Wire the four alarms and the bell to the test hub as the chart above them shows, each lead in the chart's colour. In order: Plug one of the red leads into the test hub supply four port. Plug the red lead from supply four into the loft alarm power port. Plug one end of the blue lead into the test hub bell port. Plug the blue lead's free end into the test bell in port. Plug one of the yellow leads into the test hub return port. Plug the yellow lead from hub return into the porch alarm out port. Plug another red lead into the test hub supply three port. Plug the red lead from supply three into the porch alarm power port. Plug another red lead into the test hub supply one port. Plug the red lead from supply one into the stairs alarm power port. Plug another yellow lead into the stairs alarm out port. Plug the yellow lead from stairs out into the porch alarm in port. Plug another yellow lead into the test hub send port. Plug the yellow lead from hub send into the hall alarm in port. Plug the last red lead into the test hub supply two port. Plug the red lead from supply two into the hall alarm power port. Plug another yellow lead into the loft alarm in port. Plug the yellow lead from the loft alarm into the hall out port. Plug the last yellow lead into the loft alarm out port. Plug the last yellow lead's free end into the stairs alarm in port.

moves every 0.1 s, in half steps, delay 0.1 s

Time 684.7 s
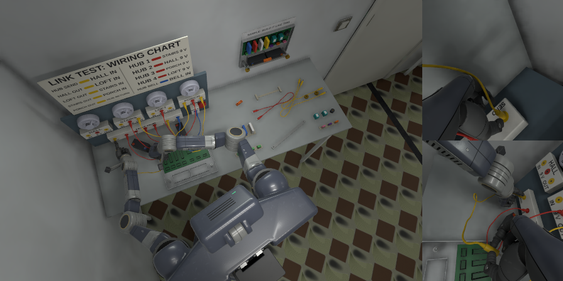C570 R427830345517598497403518516000t518535606i519555608m507545563r490543556l478542551e521785355 L357850370454504589521403515017t515475624i515430625m506456574r490460566l478460559e410798261

L522494469i500501500l501501501
L529486459
L530468455i500501501
L533450455
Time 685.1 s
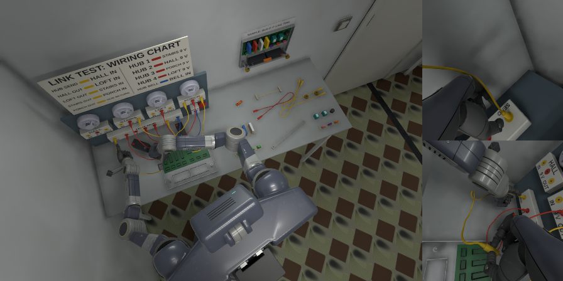C570 R427830345517598497403518516000t518535606i519555608m507545563r490543556l478542551e521785355 L361849364454504589521403516017t515475624i515431625m506457574r490460566l479461560e409801252

L534438456
L535430459501500498500i500501500
L542426462504500495500
L550424465506500492500
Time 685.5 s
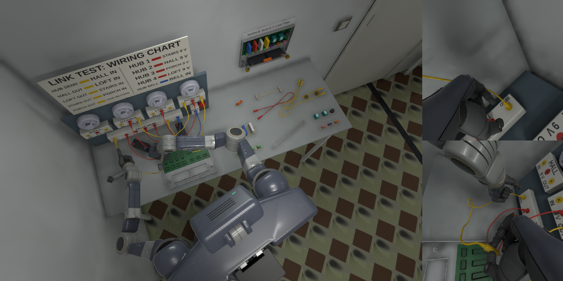C570 R427830344517598497403518516000t518535606i519555608m507545563r490543556l478542551e521785355 L368836354454505589520403515016t515475624i515431626m506457574r490460566l479461560e407803239

L559422466508500489500
L562420468509500487500
L564420470509500484500
L565420471509502484500
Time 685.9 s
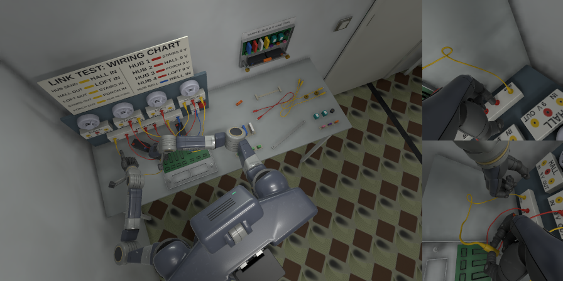C570 R427830344517598497403518516000t518535606i519555608m507545563r490543556l478542551e521785355 L381817346454504589510401509016t515475624i515431626m506457574r490460566l479461560e406803230

L567424469511502485500e501504491
L572434465512500484500
L578450460511500481500
R504496501500498500500 L585466458512502479500
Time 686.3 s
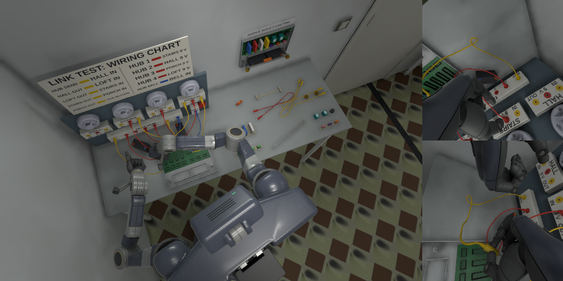C570 R427830345517598497403518516000t518535606i519555608m507545563r490543556l478542551e521785355 L396802338455502589498400502016t515475624i515431626m506457574r490460566l479461560e407805227

R510494510500494500500 L590478457514502478500
R518488523497490500500 L594486459514500478500
R532478541494480501500 L598494474511500481500
R543470556494472501500 L597498491509502487500
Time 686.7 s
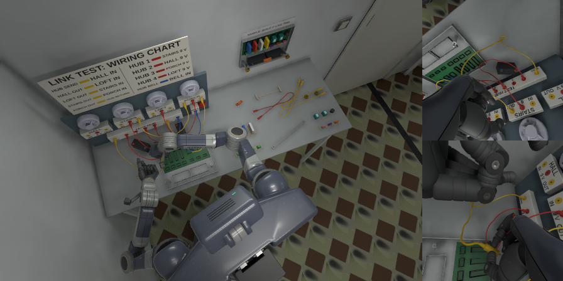C570 R430828348518598497402518510000t518535606i519555608m507545563r490543556l478542551e525785356 L415798329456501590482402492016t515475624i515431626m506457574r490460566l479461560e415812225

R542466562493468500500 L597504516505502494500
R527464554494464498500 L594508531e517512576
R495460534494462498500 L585506536
R464460509491462499500 L573504533
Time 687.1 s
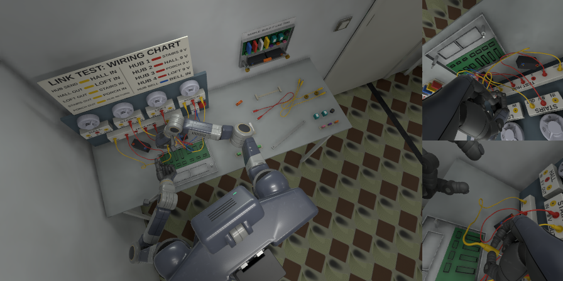C570 R437821361519598497403518484000t518535606i519555608m507545563r490543556l478542551e525780359 L436799333457501590477403490016t515475624i515431626m506457574r490460566l479461560e419815239

R441460490493462500500 L552502520
R435464480496466499500 L530498509
R450472481497476500500 L513498502
R472484487497486500500
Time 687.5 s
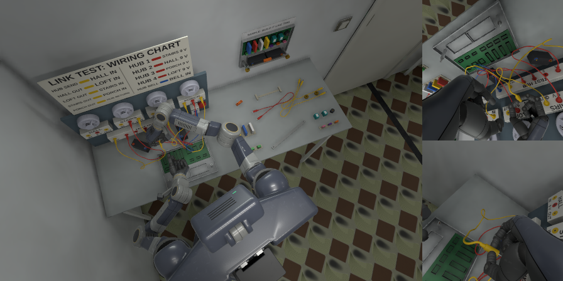C570 R424813359521598497411517457000t518535606i519555608m507545563r490543556l478542551e507770352 L446799338457500590477403490016t515475624i515431626m506457574r490460566l479461560e420814248

R491492496
L504498501
hold
hold
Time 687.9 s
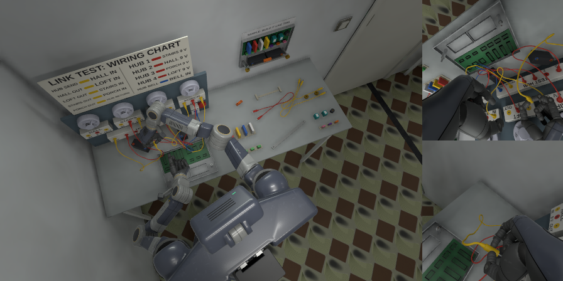C570 R421811358521598497413517454000t518535606i519555608m507545563r490543556l478542551e504769351 L446799338457500590477403489016t515475624i515431626m506457574r490460566l479461560e420814248

hold
hold
L500500497
hold
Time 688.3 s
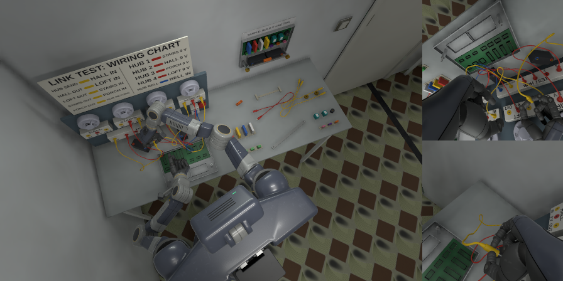C570 R421812358520598497413517454000t518535606i519555608m507545563r490543556l478542551e504769351 L446799338457500590477403490016t515475624i515431626m506457574r490460566l479461560e420814248

hold
L503500500
L495506506503498500500
L487512515
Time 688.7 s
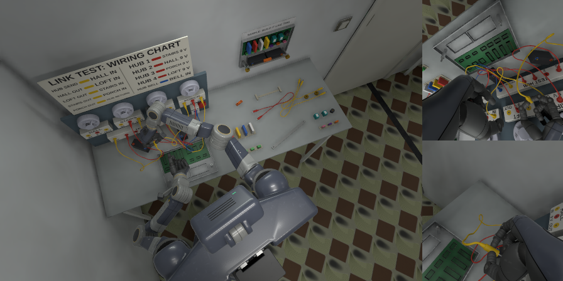C570 R421812358520598497413517454000t518535606i519555608m507545563r490543556l478542551e505769351 L445800338456500590477403489016t515475624i515431626m506457574r490460566l479461560e420814247

L473522527503498502500
L462532539505496504500
L458532538506496502500
L458528531506498502500
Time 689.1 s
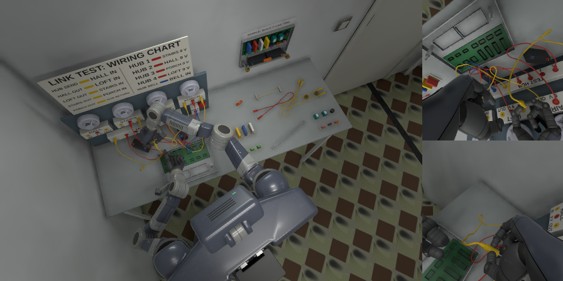C570 R421812358520598497413517454000t518535606i519555608m507545563r490543556l478542551e505769351 L437806346454496589479403485016t515475624i515431626m506457574r490460566l479461560e420815243

L457520518
L458512507
L465504507
L476500512
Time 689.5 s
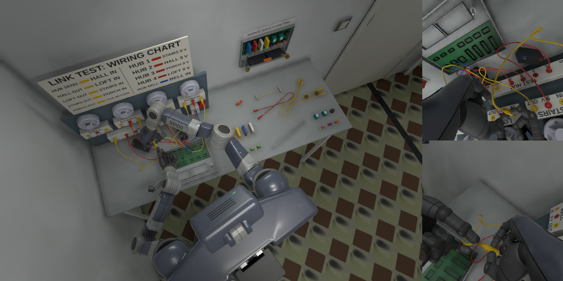C570 R421812358520598497413517454000t518535606i519555608m507545563r490543556l478542551e505769351 L428809349454495589479404483016t515475624i515431626m506457574r490460566l479461560e418815239

L486500512
L496500509
L499498504
hold
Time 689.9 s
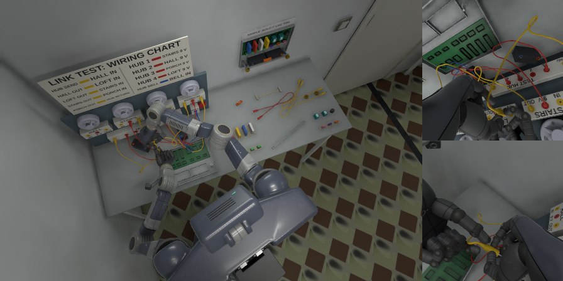C570 R421812358521598497413517454000t518535606i519555608m507545563r490543556l478542551e505769351 L426810352454495589479404483016t515475624i515431626m506457574r490460566l479461560e417813240

hold
hold
hold
hold
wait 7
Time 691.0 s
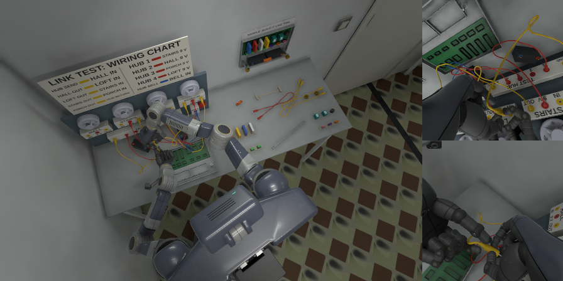C570 R421812358520598497413517454000t518535606i519555608m507545563r490543556l478542551e505769351 L425809352454495589479404483016t515475624i515431626m506457574r490460566l479461560e417813240

hold
hold
hold
hold
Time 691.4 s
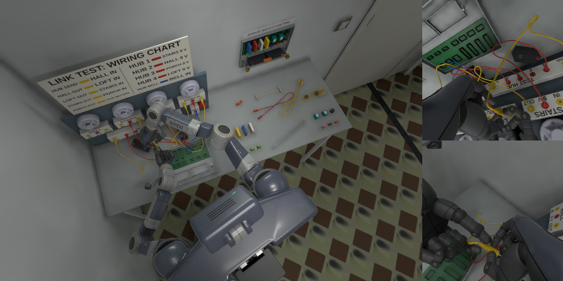C570 R421812358520598497413517454000t518535606i519555608m507545563r490543556l478542551e505769351 L425809352454495589479404483016t515475624i515431626m506457574r490460566l479461560e417813240

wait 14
Lt500495500i500506500
hold
Li500506500
Lt500496500i501506500
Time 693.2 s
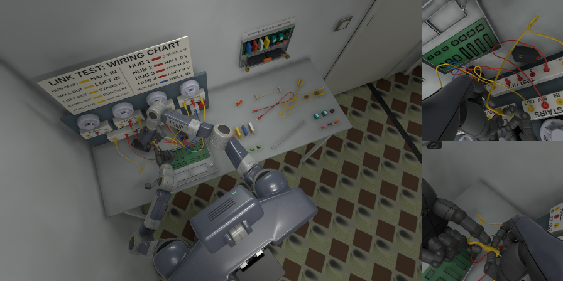C570 R421812358520598497413517454000t518535606i519555608m507545563r490543556l478542551e505769351 L425809352454495589479404483011t515472624i515435626m506457574r490460566l479461560e417813240

Lt500496500i501506500
Li501507500
Lt500496500i501507500
Lt500496500i501507499
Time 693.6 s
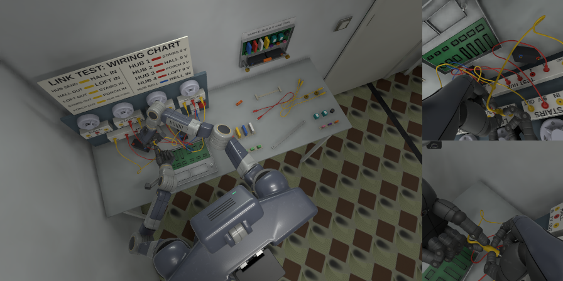C570 R421812358521598497413517454000t518535606i519555608m507545563r490543556l478542551e505769351 L425809352454495589479404483003t515467624i516442626m506457574r490460566l479461560e417813240

Lt500496500
Lt500496500i500501499
Lt500496499i500506498l500500499
Lt500492497i501511496m500500497r500499498l500500498
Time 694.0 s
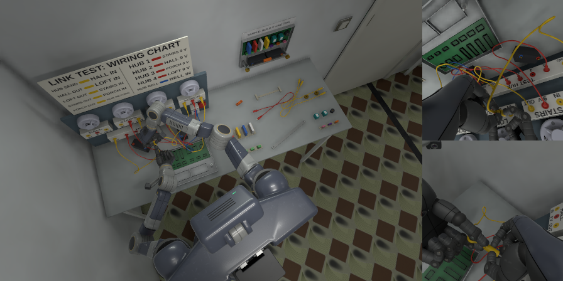C570 R421811358521598497413517454000t517535606i519555608m507545563r490543556l478542551e504769351 L426809352454495589479404483000t515464625i516445626m506457574r490460566l479461560e417813240

Li502512497r500500497l501500497
Lm500500497r500500497
Lm500500497r500500497l501499497
Lt501492498m500500497r500500497
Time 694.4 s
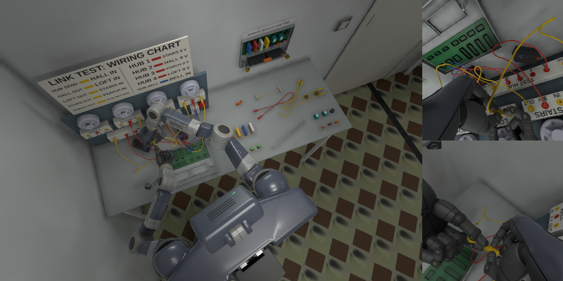C570 R421811358521598497413517454000t517535606i519555608m507545563r490543556l478542551e504769351 L426809352454495589479404484000t515464624i517447626m506456571r490460563l479461557e417813240

Lm500500497r500500497l500500498
Lm500500497r500500497l500500498
hold
Lt501491497i501511496m500500497r500499498l500499498
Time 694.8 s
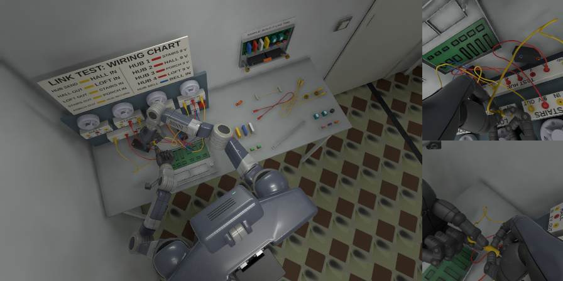C570 R421811358521598497413517454000t517535606i519555607m507545563r490543556l478542551e504768351 L426809352454495589479404483000t515464624i517447626m506456567r490460559l479461554e417813240

hold
hold
Lm500499498r499499499l500499499
hold
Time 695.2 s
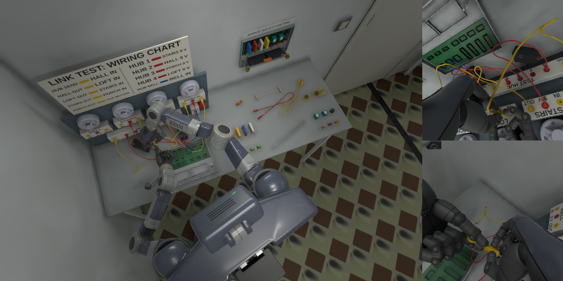C570 R421811358521598497413517454000t517535606i519555607m507545563r490543556l478542551e504768351 L426809352454495589479404483000t515464624i516447626m506456565r491459558l479460552e417813240

hold
Lr500498499
Rt501511495
Rt500506498i501493496
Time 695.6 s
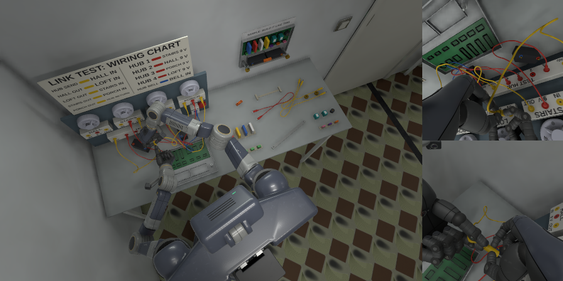C570 R421811358521598497413517454000t517535607i519555607m507545563r490543556l478542551e504768351 L426809352454495589479404484000t515464624i516447626m506455563r490458557l478459552e417813240

Rt499500500i500499500
Rt500498500i500501500
Rt500497501i500503500
Rt500496500i500504499
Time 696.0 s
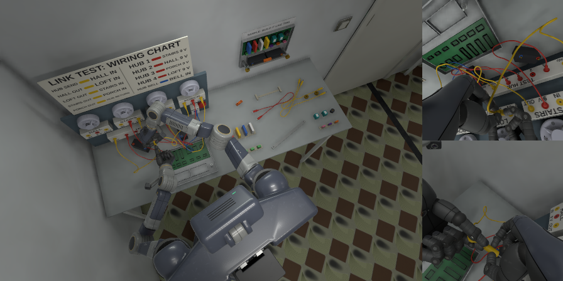C570 R421811358521598497413517454003t517533607i519557607m507545563r490543556l478542551e504769351 L425809352454495589479404483000t515464624i516447626m506455563r490457557l478459552e417813240

Rt500493500i499510500m500499503r500499502l500499501
Rt500493500i499509500m500499506r501497503l500500503 Lt500493498i501508497m500500501
Rt500497499r500498506l500499503 Lt500494499i501506498m500500502r500501502l500500501
Rm500500506r500499504l501498506 Lm500501503l500501502
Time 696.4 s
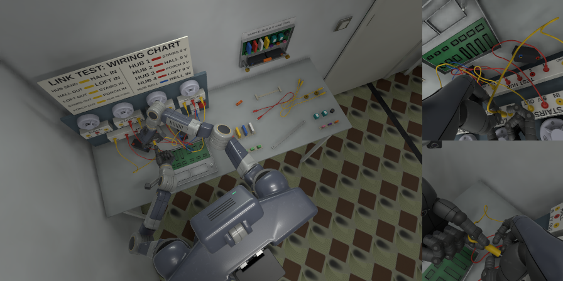C570 R421812358521598497413517454015t517525607i518566607m507543568r490540559l478541553e505769351 L425809352454495589479404483000t515465625i516447626m506455564r490457557l478459552e417813240

Rm500500506r500500503 Lm500501503r500501503
R501496498t500501500r500500502l500500503 Ll501501502
R499490504r500500502l500500502
R496480512r500500502
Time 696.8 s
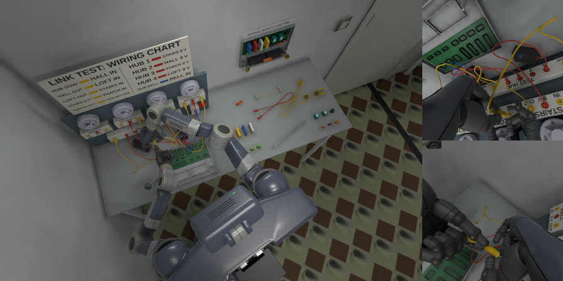C570 R421811358521598497413517454014t517526606i518567607m507543574r490540562l478540558e504768351 L425809352454495589479404483000t515465625i516447626m506456567r490458560l479460554e417813240

R492466521r500500502
R502462528502502501500r500500502l501500501 L494500495499500502500
R519470531504506501500r500500502 L479500492497500508500
R541492535506512502500 L457500488493500517500
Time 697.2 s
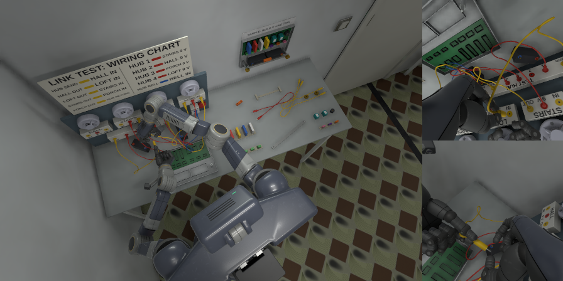C570 R421804365520598498412517456014t517527606i518567607m507543574r490540565l479539560e502762350 L423810351454495589482403484000t515465625i516447626m506456567r490458560l479460554e416813239

R560516533508516503500e575532549 L430502481488500526500
R551534515509520501500 L410504477484500533500
R516538484506520502500 L402504476483500534500
R477534456506518502500 L394504473483500534500e469468465
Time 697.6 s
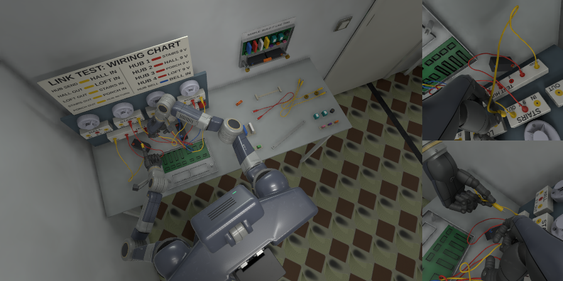C570 R430809369519598500407518468014t517527606i518567607m507543574r490540566l479539560e515768357 L407810348455494589501400494000t515465625i516447626m506456567r490458560l479460554e411809234

R452532441509516501500 L392506472481500536500e472468467
R448526443506512502500 L395506471481500536500e472464470
R463518459503510502500 L397504472483500534500e474464471
R484508478 L398504473483502534500e477464474
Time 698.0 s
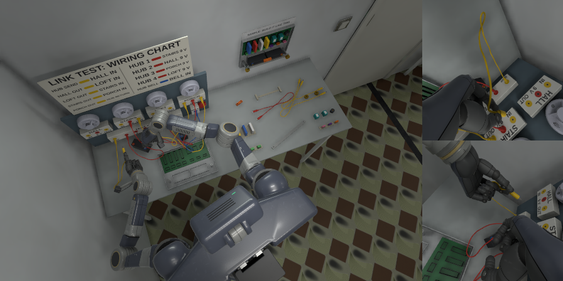C570 R419816357518598503404518480014t517527606i518567607m507543574r490540566l479539560e511773354 L380812341457494590531405509000t515465625i516447626m506456567r490458560l479460554e403799224

R497502493502502501500 L400502475481502536500e480466480
L402502476481500536500e481464486
L399504476481500536500e472448495
L406504484484500533500e475454504
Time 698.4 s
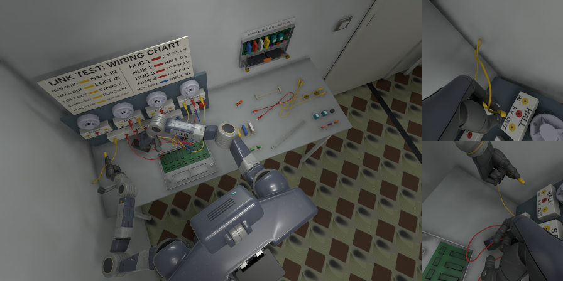C570 R419816357517598503403518481014t517527606i518567607m507543574r490540566l479539560e511773354 L357813336460496592556420521000t515465625i516447626m506456567r490458560l479460554e398790220

L421504500490500525500e483474520
L444506523493500517500e490488542
L463506548t501493498i501508498
L477508562t501492497i502509497r500500499l500499499
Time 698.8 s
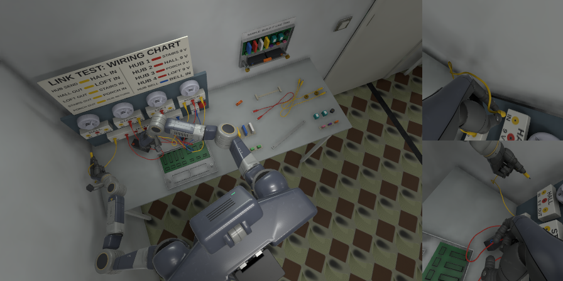C570 R418816356517598503403518481014t517527606i518567607m507543574r490540566l479539560e511773354 L342815340461496592566429525000t515465625i516447626m506456567r490458560l479460554e396786228

L482508563t501491497i502510497m500499499
R504498498 L487506552t501489497i502510497m500499498r500499498l500499498
L494504535t501487497i501510497r500499498
L499500519m500500498
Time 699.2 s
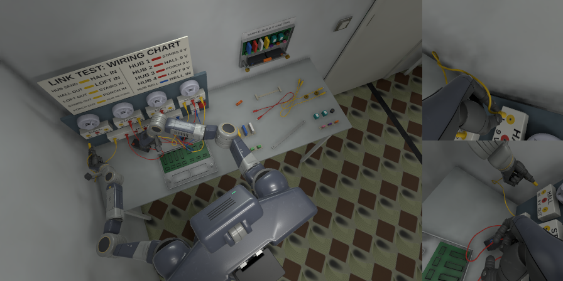C570 R419816357517598503403518481014t517527606i518567607m507543574r490540566l479539560e511773354 L339817351461496592566429525000t515466625i517449626m506455566r490458558l478459553e395785238

L503498507t501490497i501508497m500500499
Lt501491498i501506498m500500501r500501501l500500501
Lt501490498i501507498m500500502
Lm500501503r500501502l500501502
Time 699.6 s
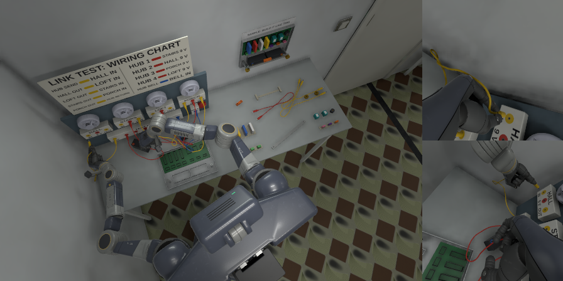C570 R419816356517598503403518481014t517527606i518567607m507543574r490540566l479539560e511773354 L338817353460496592566429525000t515466626i517450625m506456566r490458558l478459553e396785241

hold
hold
L504498501
hold
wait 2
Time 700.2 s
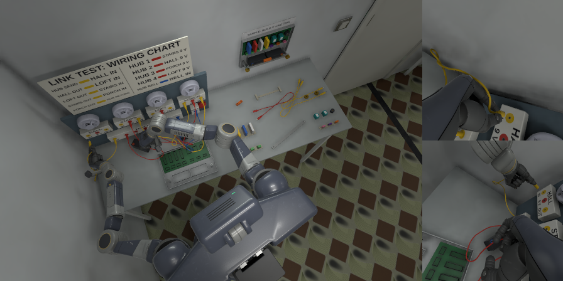C570 R419816356517598503403518481014t517527606i518567607m507543574r490540566l479539560e511773354 L338817353460496592566429525000t515465626i517448626m506456568r490459560l478460554e396785242

L502500501503502502500
L499502504509504504500
L499504509515506506500
L496504509519506508500
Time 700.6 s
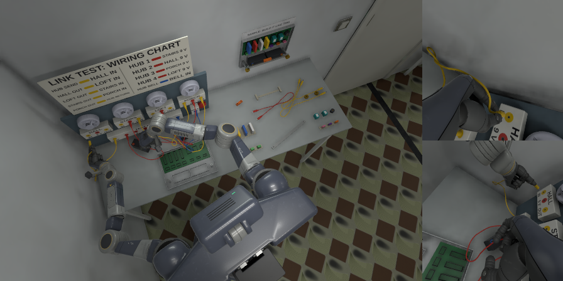C570 R419816356517598503403518481014t517527606i518567607m507543574r490540566l479539560e511773354 L338817354462491592568429520000t515465626i517448626m506456568r490459560l478460554e397787242

L497506508517506507500
L501504506511506505500
L503500502t501489497i502509497
L503498500t501491497i501508497l501500500
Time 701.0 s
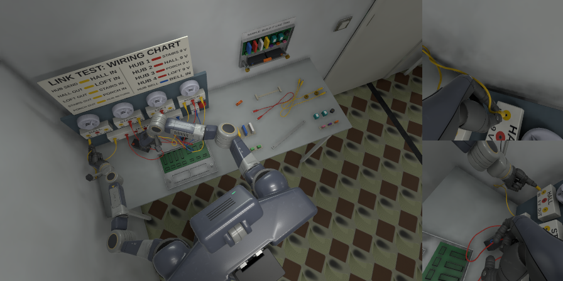C570 R418816356517598503403518481014t517527606i518567607m507543574r490540566l479539560e511773354 L337819356467480592571431510000t515465626i517448626m506456568r490459560l478460554e401795243

hold
hold
hold
hold
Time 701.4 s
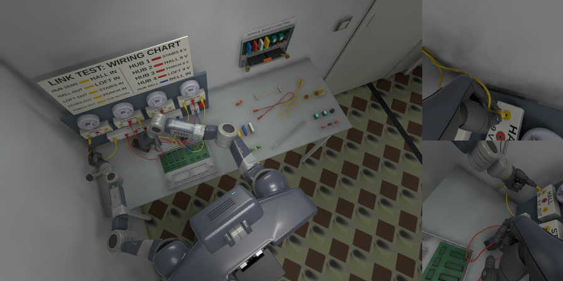C570 R419816356517598503403518481014t517527606i518567607m507543574r490540566l479539560e511773354 L337819356467480592571431510000t515465625i516448626m506456568r490459560l479460554e401795243

hold
L504494498
hold
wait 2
L500498503500498500500
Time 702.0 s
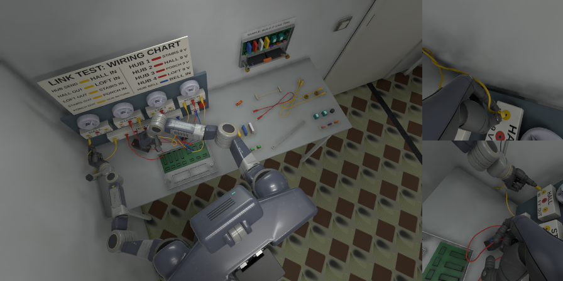C570 R419816356517598503403518481014t517527606i518567607m507543574r490540566l479539560e511773354 L337818356467480592571431510000t515465625i516448626m506456568r490459560l479460554e401795242

L500498507
L499498509500498500500
L500498510
L500496510
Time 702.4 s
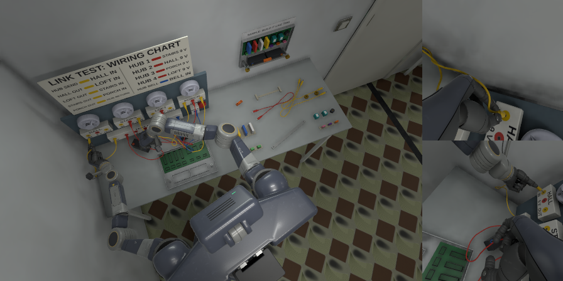C570 R419816356517598503403518481014t517527606i518567607m507543574r490540566l479539560e511773354 L336819358466480592571431511000t515465625i516448626m506456568r490459560l479460554e401794245

L500496510
L501498506
L500498503
L502498504498500499500
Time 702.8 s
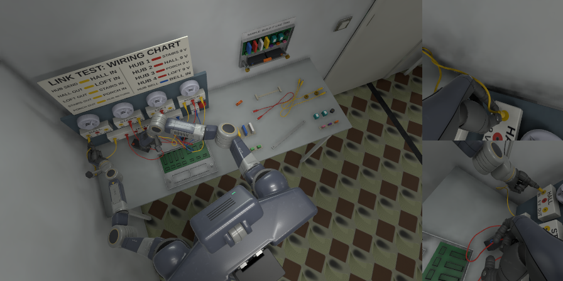C570 R419816356517598503403518481014t517527606i518567607m507543574r490540566l479539560e511773354 L335818359466480592571431511000t515465625i516448626m506456568r490459560l479460554e402794247

hold
hold
L504496505t501489498i502510497
L503496510t501489497i502511496m500499499r500500499l500499499
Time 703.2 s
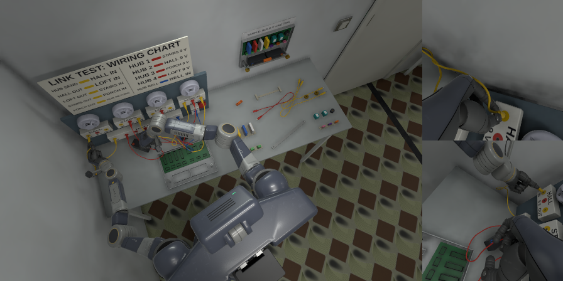C570 R419816356517598503403518481014t517527606i518567607m507543574r490540566l479539560e511773354 L335819359465481592571430512000t515465625i516448626m506456568r490459560l479460554e401793248

L501496516t501488497i502512496m500499498
L500494520r500499498l500499498
L499494522t501487496m500500498
L500496524m500500498r499499498
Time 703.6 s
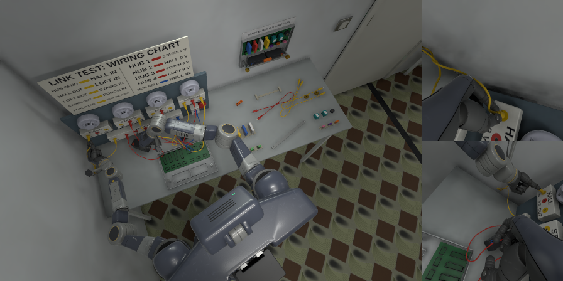C570 R419816356517598503403518481014t517527606i518567607m507543574r490540566l479539560e511773354 L334818361465480592571430512000t514466626i517449625m506455566r490458558l478459553e402793250

L501496526
L501494526
hold
hold
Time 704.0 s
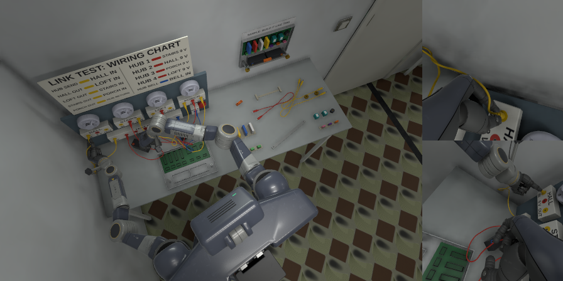C570 R419816356517598503403518481014t517527606i518567607m507543574r490540566l479539560e510773354 L334819363465480591571430512000t513468626i517452625m506456564r490457557l478459552e403792253

L504494518
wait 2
L506494509
L507494500
L507496497
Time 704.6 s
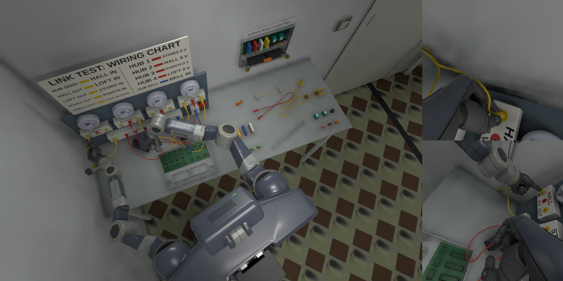C570 R419816356517598503403518481014t517527606i518567607m507543574r490540566l479539560e511773354 L334819362465480592571430512000t513467626i517451625m506456564r490457557l478459552e402792253

L507496497
L507494497
hold
Lt503487497i502508497
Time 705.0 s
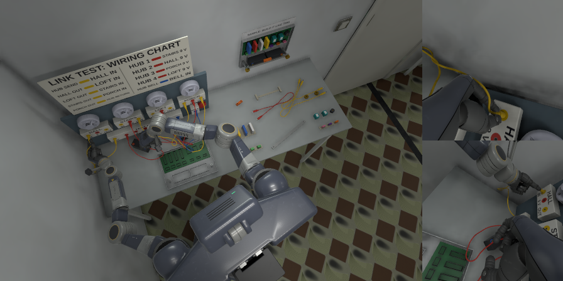C570 R419816357517598503403518481014t517527606i518567607m507543574r490540566l479539560e511773354 L334819362465481592571430512000t513466625i517450625m506456564r490457557l478459552e402792251

Lt503489498i501506498m500500501r500500501
Lm500500502r500501502l501501501
Lm500500503l501501502
Li501507497r500501502
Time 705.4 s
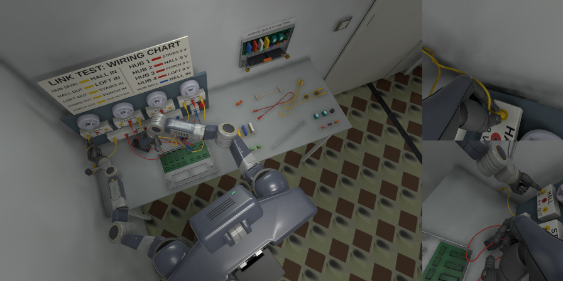C570 R419816357517598503403518481014t517527606i518567607m507543574r490540566l479539560e511773354 L334818362465481592571430512000t513466626i517450625m506456565r490458558l479459553e402792251

L505496496
hold
hold
hold
Lt502490497m500501501l500500501
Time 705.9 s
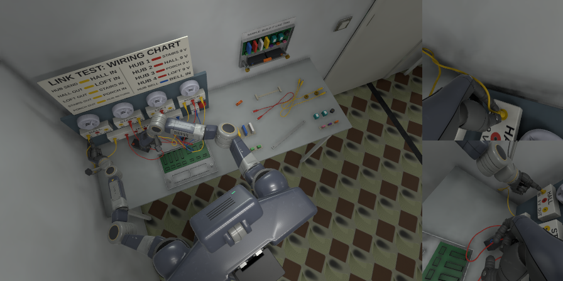C570 R419816357517598503403518481014t517527606i518567607m507543574r490540566l479539560e511773354 L334818362465481592571430512000t513465626i517448625m506456567r490459560l479460554e402792250

Lt502495498i500503499m500501502r500500502
Lt502503499i499492501m500501505r500500503l500500502
Lt502509499i498484500m500500506r500500504
L502498497t502510499i499484499l500500502
Li499486498r500500502
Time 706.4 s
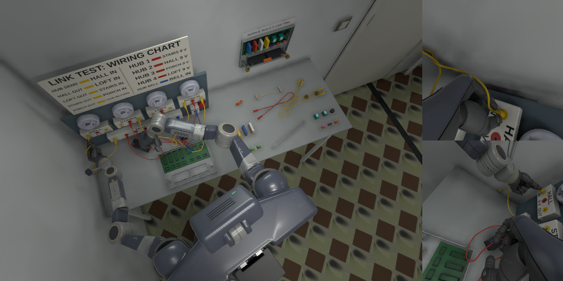C570 R419816356517598503403518481014t517527606i518567607m507543574r490540566l479539560e511773354 L335818362465481592571430512008t515470625i515439626m506457573r490459563l478460556e402792250

Lt500503500i499491499r500500502l500500502
Li500494500
L504498498i500497500r500501501
R503498500 L509498491l501500501
